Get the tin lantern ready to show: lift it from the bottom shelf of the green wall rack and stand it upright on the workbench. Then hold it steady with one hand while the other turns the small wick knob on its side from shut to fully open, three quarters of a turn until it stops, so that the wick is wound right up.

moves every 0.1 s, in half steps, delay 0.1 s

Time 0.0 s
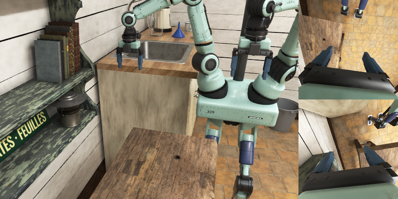C526 R478604553500600500596500474094e548520560 L588580462500600500596500473094e651524502

hold
R495508493499502503500
R487520484496504506500
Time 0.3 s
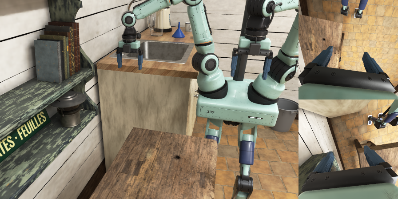C526 R478604553500600500596500473094e548520560 L588580462500600500596500473094e651524502

R473542466493510514500
R458562450491514519500
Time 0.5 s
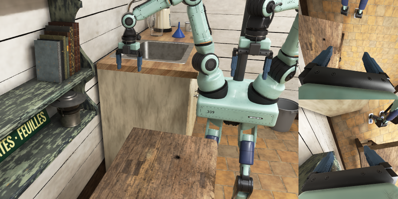C526 R477606551497600499596502472094e548520560 L588580462500600500596500473094e651524502

R451576438487520525500
R447582433485522528500
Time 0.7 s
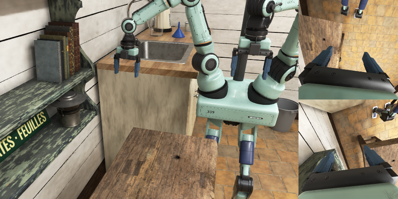C526 R473612546491599496594507467094e545521559 L588580462500600500596500473094e651524502

R448578433482524529500
R454574435481524527500
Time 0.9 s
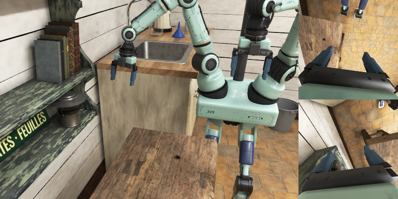C526 R467622539479597491589515458094e540523556 L588580462500600500596500473094e651524502

R460566439481526527500
R464562444480526525500
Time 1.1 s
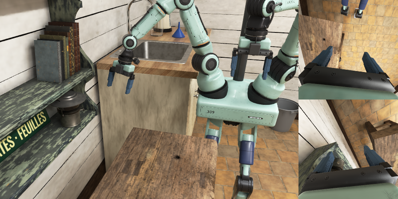C526 R463628533470595487584519450094e536525554 L588580462500600500596500473094e651524502

R467556446478526526500
R471550451478526524500
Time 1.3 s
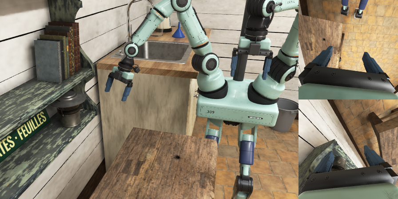C526 R459634528462591484578522442094e532527552 L588580462500600500596500473094e651524502

R475544456478528524500
R478538463478528524500
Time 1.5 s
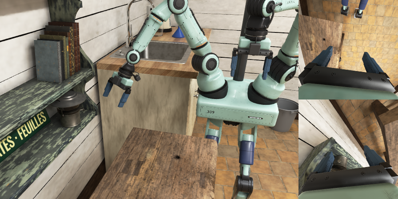C526 R457638524454586481571523433094e529529551 L588580462500600500596500473094e651524502

R480534467478526524500
R481528469477526523500e460530497
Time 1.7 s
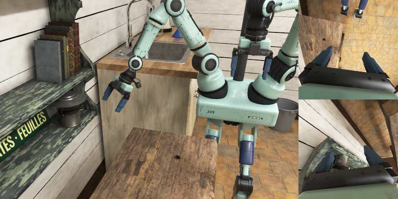C526 R456641521447583480565524428094e527530550 L588580462500600500596500473094e651524502

R482524473477524523500
R482518477475526523500
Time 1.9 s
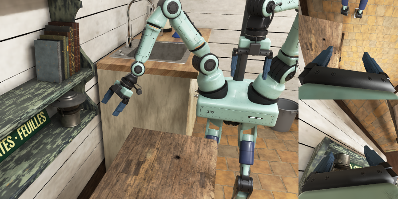C526 R454643518440577479557522421094e523533549 L588580462500600500596500473094e651524502

R483514481475524523500
R482510483475524523500
